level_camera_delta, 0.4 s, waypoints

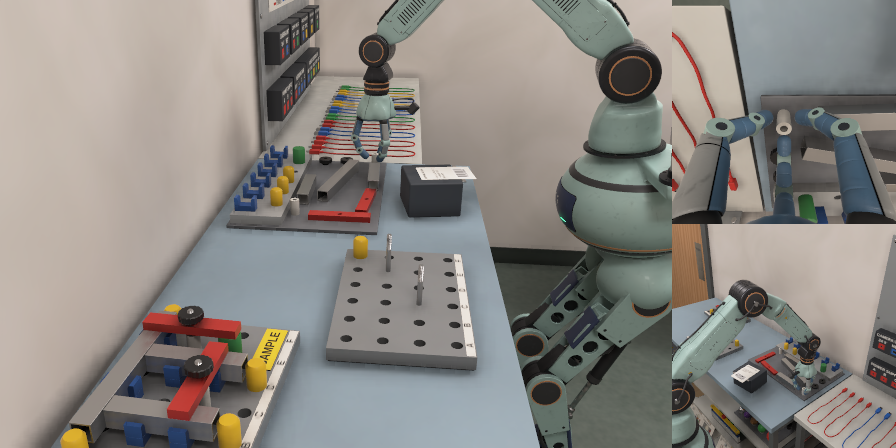R 96 478 1490, 0 100 -1, -60 -1 -80, 30, tips 0 -23 147, 20 11 147, -20 12 147. Base. Camera 1370, 0 41 91, 100 0 0

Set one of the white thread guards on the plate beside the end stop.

R500501500500500500490t500505500i495498500m504497500
